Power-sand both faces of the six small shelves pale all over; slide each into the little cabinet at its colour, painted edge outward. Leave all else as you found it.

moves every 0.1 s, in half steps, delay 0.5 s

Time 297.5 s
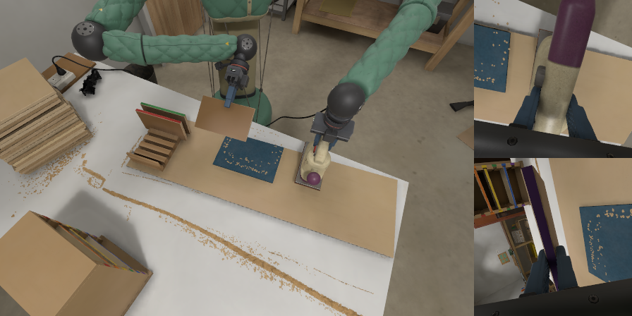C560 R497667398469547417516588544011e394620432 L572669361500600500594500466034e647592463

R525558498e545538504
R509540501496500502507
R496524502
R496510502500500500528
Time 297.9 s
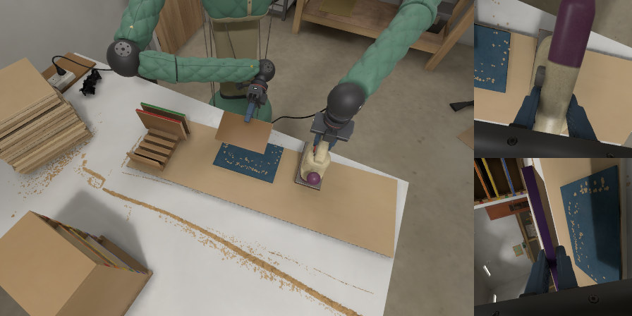C560 R512685397468536412513593534011e410630429 L572669361500600500594500466034e647592463

R497500499
R499498498500500500537
R497496497
R497496497500500500529
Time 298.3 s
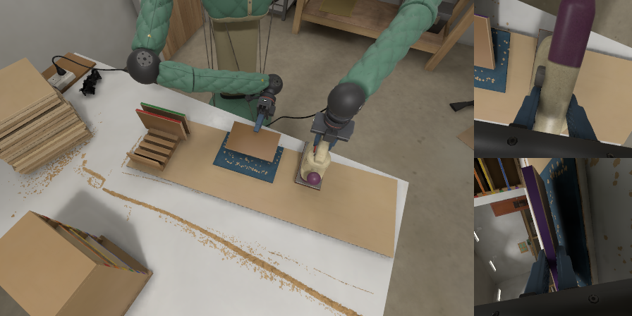C560 R519699396467530411510595528011e421638430 L572669361500600500594500466034e647592463

hold
hold
hold
R498496505
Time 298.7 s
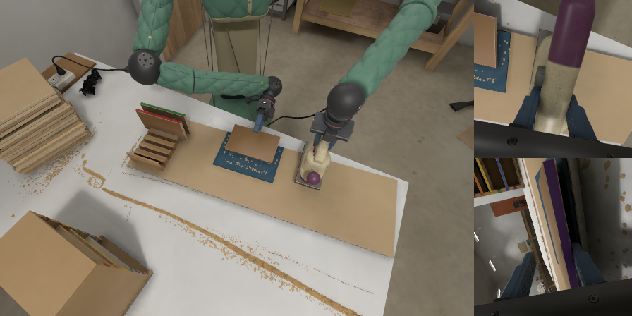C560 R519700396467531411510595529069e420638430 L572669361500600500594500466034e647592463

R505494524
R511492543
R511488547e522496495
R506486541501498497500e537446479
R501482534e557394464
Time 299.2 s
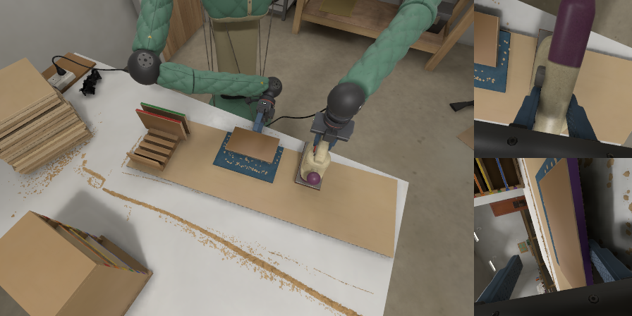C560 R519700395467531411510595529090e420638430 L572669361500600500594500466034e647592463

R496482534504502498500e559396470
R490474545506502500500e551400477
R481460566510502498500e543396483
R473446578511502495500e533390486
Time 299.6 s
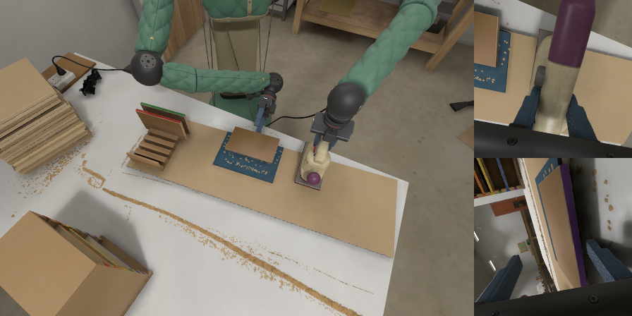C560 R521699403467531411510595529090e425634428 L572669361500600500594500466034e647592463

R471442583511502495500
R475450577509500496500e522422495
R480460562509500496500e523428499 Le484506487
R486470540e518450501
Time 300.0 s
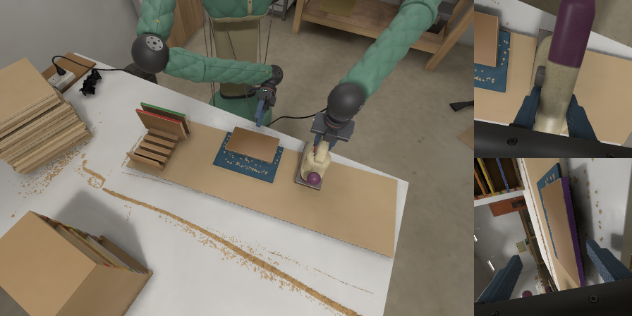C560 R520695411468534411511594532090e436611423 L572669361500600500594500466034e647592463

R492484523504502500500e513468501
R496490510e512480502
Re504492500
hold
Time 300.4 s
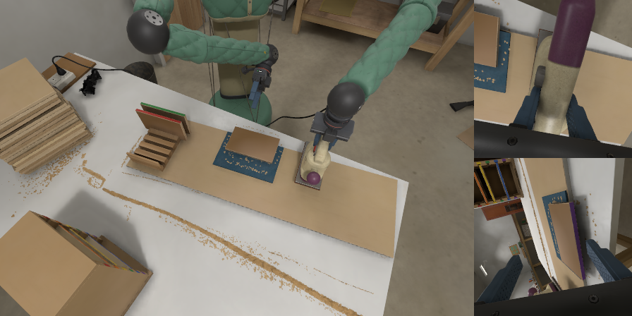C560 R515684427470541414514591538090e441593422 L572669361500600500594500466034e646591462

hold
hold
hold
hold
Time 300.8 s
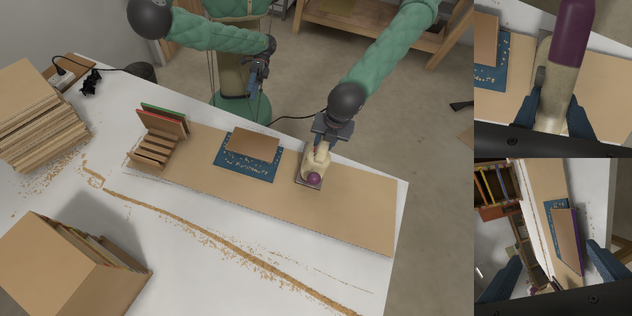C560 R514682431469543415514590541090e443588422 L572669361500600500594500466034e646591462

R496498502
hold
hold
R497498503
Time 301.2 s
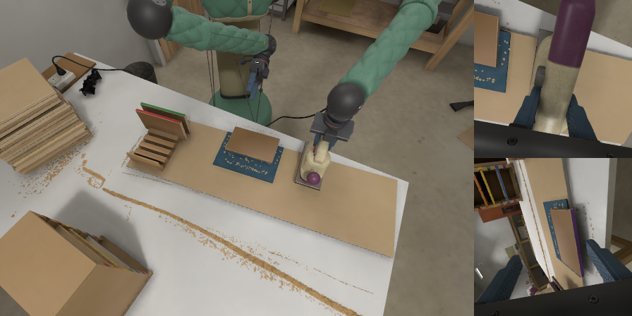C560 R514682431469543415515590541090e443588422 L572669361500600500594500466034e646591462

hold
R498498501500500500494 L497486503
R494494491497492499500 L490486506
R490490476496482500470 L481486512
R479482444491460499500e454424508 L463488521
R472474414488438498470e425386517 L450488531
R468466399486426497500e401374527 L432486540
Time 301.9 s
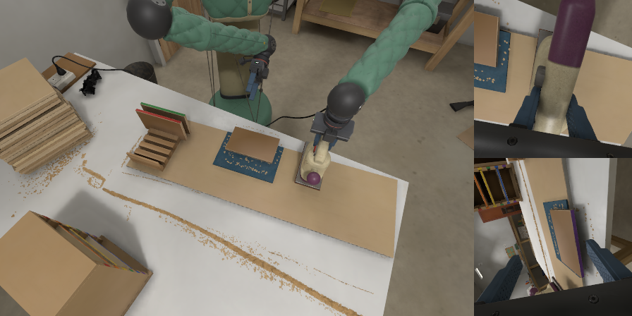C560 R514682431469543415515590541090e443588422 L572669361500600500594500466034e646591462

R471466402484424498476 L425486543
R481472411487428499500e363450534 L424488546
R493478419490432497500e344498535 L429490544
R505482422492436497493e344532535 L428490542
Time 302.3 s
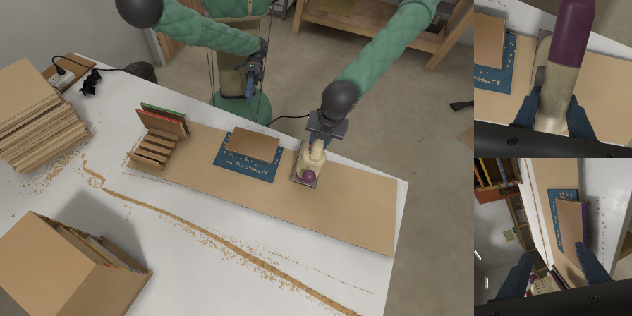C560 R510679419494538408504592538038e433573424 L566669365500600500594500466034e645591461

R518484422491436495500e348566536 L427490543
R527486422491436495495e359602536 L427492545500502500500
R529490432494446496500e383620530 L436500539
R532492446497460497500e428626519 L452506530
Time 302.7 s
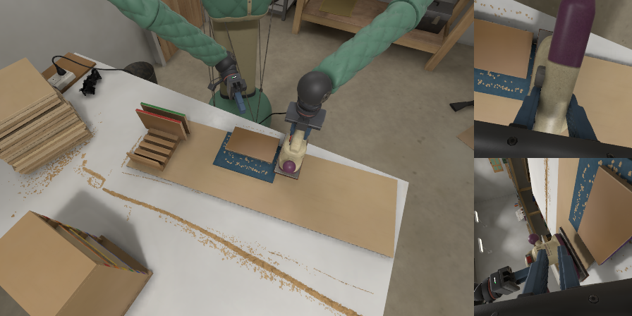C560 R507674399542529414489596527014e406559431 L550669374500600500594500466034e642591459

R541492462497478499500e471604503 L471512520
R543496478499492498500e507578491 L488518513
R542492487e520552485 L497518508
R532496494e517544489 L502520506
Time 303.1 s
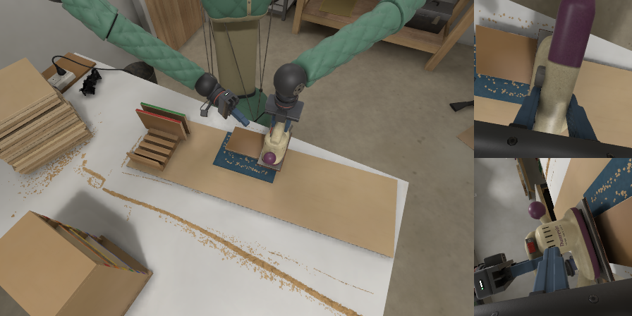C560 R512672383575523438482597515000e378575439 L535671382500600500594500465034e637591455

R516492496 L501508502
R507494497
R503494486
R499494477 L500510504
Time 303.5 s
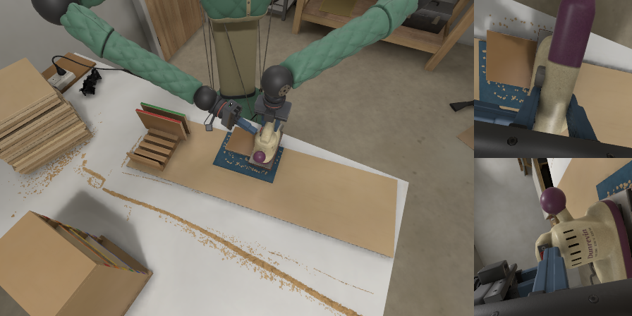C560 R520672377581522446481597512000e374588439 L531676385500600500594500465035e635594454

R501494480
R500494494
R482492503
R470494510e477512512
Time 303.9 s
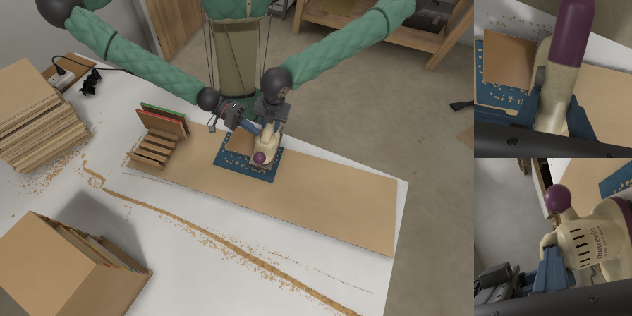C560 R520672376581523446481597513000e374590439 L531676384501600500594499466034e634595453

R475498512
hold
hold
hold
